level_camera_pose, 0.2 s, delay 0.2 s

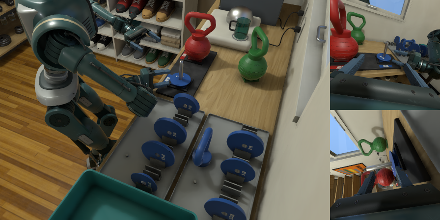R 9 803 967, 93 8 35, -7 100 -5, 57. L -74 740 1140, 73 11 -67, -67 1 -74, 110. Base. Camera 1712, 0 72 69, 100 0 0
R502701492593508535493600495057 L482685535573511433433501426110 B500500500

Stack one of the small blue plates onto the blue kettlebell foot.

R496698492591530527479593469047
